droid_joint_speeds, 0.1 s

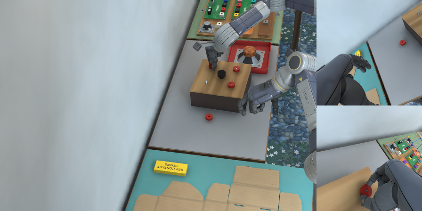R joints 19 87 -90 72 53 -105 114, 588 -167 98, 1 0 -100, 42 -91 0, 11, tips 17 29 124, 15 66 125, 7 45 63, -10 43 56, -22 42 50. L joints 57 82 -65 130 65 -100 62, 402 185 191, 0 0 -100, -100 0 0, 84, tips 15 3 125, 24 -96 125, 7 -96 125, -10 -40 66, -21 -39 59. Torso joints 508. Base. Camera 424 1342 1288, 19 -71 -67, -98 -17 -10

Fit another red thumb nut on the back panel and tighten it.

[0.00, 0.00, 0.02, -0.02, 0.02, -0.02, 0.03, 1.00, 0.000, 0.000, 0.000, 0.000, 0.000, 0.000, 0.000, 0.000, 0.000, 0.000, 0.000, 0.000, 0.000, 0.000, 0.000, 0.00, 0.00, 0.01, 0.00, 0.01, 0.00, 0.00, 0.13, 0.000, 0.000, 0.000, 0.000, 0.000, 0.000, 0.000, 0.000, 0.000, 0.000, 0.000, 0.000, 0.000, 0.000, 0.000, -0.002, 0.000, 0.000, 0.00]
